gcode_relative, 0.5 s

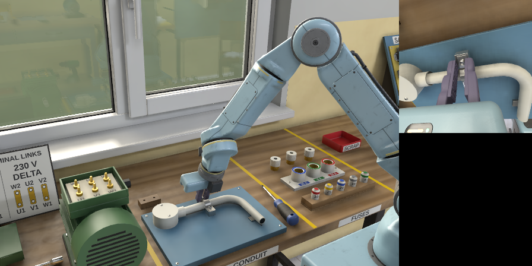R 458 323 46, 28 4 -96, -3 -100 -5, 12. Base. Camera -311 760 651, 80 -43 -42, -47 -88 1

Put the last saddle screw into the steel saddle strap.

G91 G1 X0.4 Y-0.6 Z7.2 A-0.2 B0.0 C0.0 S50.7
